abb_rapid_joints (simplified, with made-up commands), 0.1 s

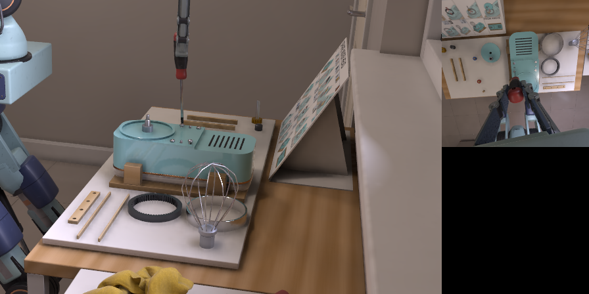R joints -30 14 -40 108 10 62 157, 456 -37 1029, 0 0 -100, 16 -99 0, 31. Torso joints 328. Base. Camera 685 -1514 1366, -8 93 -35, 99 11 6
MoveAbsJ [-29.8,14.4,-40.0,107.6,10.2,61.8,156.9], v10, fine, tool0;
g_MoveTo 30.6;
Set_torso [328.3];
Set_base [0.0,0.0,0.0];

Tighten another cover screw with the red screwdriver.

MoveAbsJ [-27.0,13.8,-36.4,107.2,8.9,62.0,137.3], v150, fine, tool0;
g_MoveTo 21.6;
Set_base [-0.1,0.0,0.0];
